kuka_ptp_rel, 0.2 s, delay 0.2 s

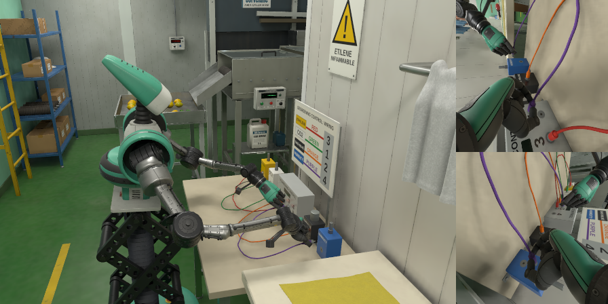R joints 30 51 -21 79 85 -55 -115, 597 -370 75, 70 -15 -70, 0 98 -20, 3, tips 17 34 106, 18 59 108, 7 45 62, -10 43 55, -22 43 50. L joints 48 12 -57 78 39 -40 -56, 598 -86 74, 71 -1 -71, 1 100 0, 3, tips 18 -34 107, 19 -59 108, 7 -45 62, -10 -43 56, -22 -42 51. Torso joints 290. Base. Camera 52 -1428 879, 21 91 -35, 97 -22 -1

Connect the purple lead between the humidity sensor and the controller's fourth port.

R: PTP_REL {A1 0.26, A2 -1.13, A3 -0.49, A4 -1.92, A5 -0.10, A6 0.13, A7 -1.29}
R: GRIP(0.5)
L: PTP_REL {A1 -0.11, A2 -0.45, A3 -0.51, A4 -2.12, A5 1.11, A6 1.62, A7 -1.45}
L: GRIP(0.0)
L: SET_middle({middle_x 0.0, middle_y 1.0, middle_z 1.1})
L: SET_little({little_x -0.2, little_y 1.0, little_z -0.1})
